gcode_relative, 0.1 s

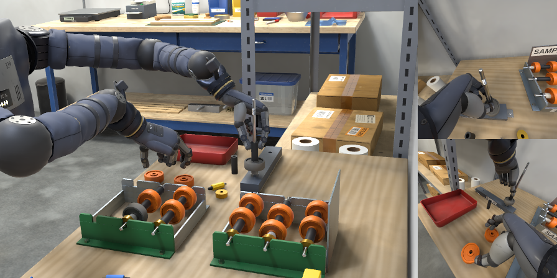R 466 59 57, -11 40 -91, 97 26 0, 72, tips 15 3 125, 24 90 126, 6 90 126, -10 42 60, -22 40 55. L 679 72 105, 11 -44 -89, -97 -23 0, 3, tips 15 -34 125, 15 -61 126, 6 -43 74, -10 -40 66, -21 -39 60. Base. Camera 805 -1070 523, -19 92 -33, 98 18 -4

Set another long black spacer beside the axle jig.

T1 G91 G1 X13.0 Y-6.9 Z-0.7 A0.0 B0.0 C-1.4 S74.2
T1 M100 (ring) 0.0 0.3 1.1
T1 M100 (little) 0.3 -0.3 1.0
T2 G91 G1 X0.0 Y0.1 Z11.0 A0.0 B0.0 C0.0 S0.0
T2 M100 (thumb) 0.8 -4.4 -1.8
T2 M100 (index) 0.9 4.4 -1.8
T2 M100 (middle) 0.1 -0.1 -1.1
